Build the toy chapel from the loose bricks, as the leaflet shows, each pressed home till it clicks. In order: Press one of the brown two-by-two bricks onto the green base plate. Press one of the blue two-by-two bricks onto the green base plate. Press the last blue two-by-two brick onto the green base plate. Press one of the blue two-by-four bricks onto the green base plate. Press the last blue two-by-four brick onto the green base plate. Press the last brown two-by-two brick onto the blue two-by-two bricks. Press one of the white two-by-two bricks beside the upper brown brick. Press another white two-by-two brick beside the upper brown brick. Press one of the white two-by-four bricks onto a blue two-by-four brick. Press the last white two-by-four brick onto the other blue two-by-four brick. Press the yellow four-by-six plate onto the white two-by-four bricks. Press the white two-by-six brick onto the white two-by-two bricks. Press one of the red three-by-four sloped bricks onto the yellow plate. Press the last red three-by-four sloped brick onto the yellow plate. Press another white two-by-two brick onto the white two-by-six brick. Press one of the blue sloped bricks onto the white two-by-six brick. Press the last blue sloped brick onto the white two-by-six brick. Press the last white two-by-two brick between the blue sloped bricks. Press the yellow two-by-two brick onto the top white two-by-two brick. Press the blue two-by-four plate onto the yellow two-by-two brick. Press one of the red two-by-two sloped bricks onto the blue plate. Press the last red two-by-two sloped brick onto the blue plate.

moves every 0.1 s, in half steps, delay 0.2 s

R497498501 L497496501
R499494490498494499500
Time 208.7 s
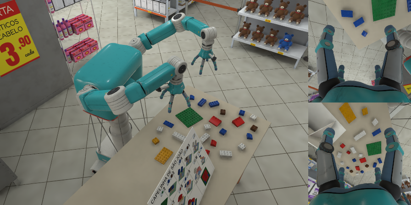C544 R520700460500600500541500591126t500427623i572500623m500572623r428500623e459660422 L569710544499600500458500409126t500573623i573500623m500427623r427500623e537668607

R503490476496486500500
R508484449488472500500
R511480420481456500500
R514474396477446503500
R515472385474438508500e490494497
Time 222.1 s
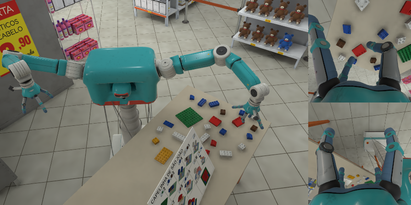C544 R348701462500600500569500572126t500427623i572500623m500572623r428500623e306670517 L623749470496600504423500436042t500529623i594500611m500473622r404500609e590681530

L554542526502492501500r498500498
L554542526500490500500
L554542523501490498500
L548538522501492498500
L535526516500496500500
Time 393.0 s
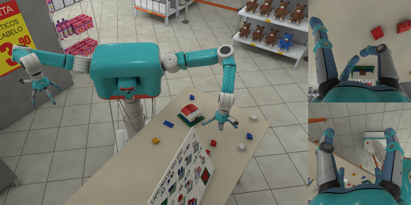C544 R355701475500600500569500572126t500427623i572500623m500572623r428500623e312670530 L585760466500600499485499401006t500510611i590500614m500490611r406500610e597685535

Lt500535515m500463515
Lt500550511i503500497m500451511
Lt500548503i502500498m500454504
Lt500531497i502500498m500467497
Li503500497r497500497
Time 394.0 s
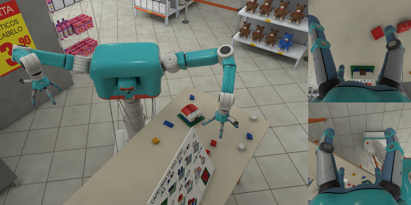C544 R355701475500600500569500572126t500427623i572500623m500572623r428500623e312670530 L585760466500600499485499401126t500573623i594500611m500428623r406500610e597685535

L522504487501516503500t500492500m500511500
L525506485501518503500t500495500m500511500
L526506483501518503500t500496500m500511500
L526506483502520501500t500495500m500511500
L526506483500520500500t500494500m500511500
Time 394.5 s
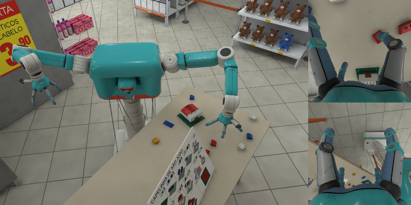C544 R355701475500600500569500572126t500427623i572500623m500572623r428500623e312670530 L591761463498600500473500404096t500556624i596500609m500446624r406500611e596686533

L527506482499520502500t500493500m500511500
L527506482501520503500t500492500m500512500
L528506484502520501500t500492500m500512500
L528506484502520501500t500493500m500511500
L526506483502518501500t500489500m500506500
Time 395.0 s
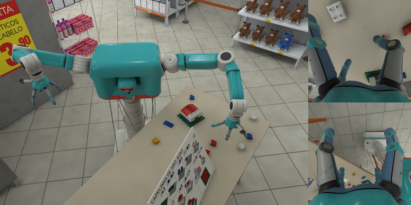C544 R355701475500600500569500572126t500427623i572500623m500572623r428500623e312670530 L598764458496600501455500411070t500546624i596500608m500462624r406500611e596690528

L526506483502518501500t500488500m500504500
L526504483501520503500t500496499m500503499
L526504483501520503500t500496498i498500501m500509497r499500499
L527506482502520501500t500496500i501500500m500501500r498500498
L527506482502520501500t500495500i500500501m500505499
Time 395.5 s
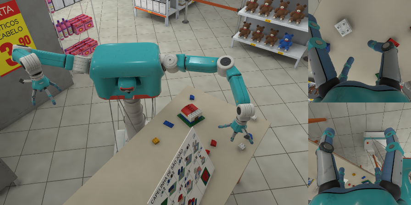C544 R355701475500600500569500572126t500427623i572500623m500572623r428500623e312670530 L605766454495600503441500419049t500533623i596500608m500470623r406500611e595694521

L526506483502520501500t500491498i498500502m500510497r500500499
L526506483500520500500t500499500i501500500m500497500r497500497
L525506485500518500500
L523504486502516501500m500492502r497500497
L518502490502512501500r497500497
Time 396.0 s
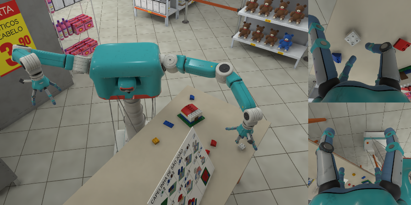C544 R355701475500600500569500572126t500427623i572500623m500572623r428500623e312670530 L613768449495600505426500433036t500527622i594500611m500477621r408500612e592699513

L511500493501508498500
hold
hold
hold
L500510496499502502500
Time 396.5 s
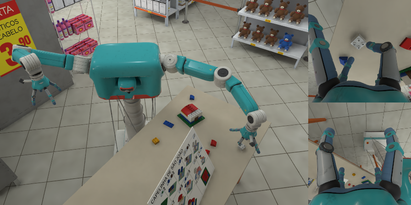C544 R355701475500600500569500572126t500427623i572500623m500572623r428500623e312670530 L616769446495600507421500439044t500529623i595500610m500472623r409500613e589702507

L499520490499504502500
L500528493500504500500
L499528497
L502524501
L500518500t500497500i501500499m500503500r495500496
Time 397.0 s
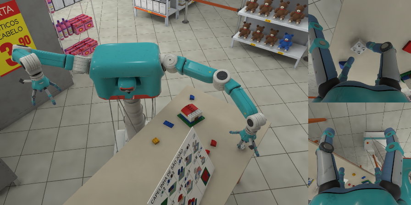C544 R355701475500600500569500572126t500427623i572500623m500572623r428500623e312670530 L616774445495600507420500441044t500529623i595500610m500471623r409500613e588705505

L500512500t500496500m500504500
L500504500t500496500m500504500
Lt500496500m500504500
L499498502t500496500m500504500
Lt500496500m500504500
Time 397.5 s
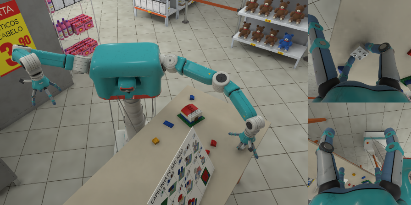C544 R355701475500600500569500572126t500427623i572500623m500572623r428500623e312670530 L616778445495600507420500441036t500525623i595500610m500475623r405500609e587708504

L501496503t500496500m500504500
L499486502t500496500m500504500
L496472500t500496498m500507497
L479450499500504500500t500486492i499500501m500522488r502500502
L457430497500508500500t500477486i497500503m500534477r505500504
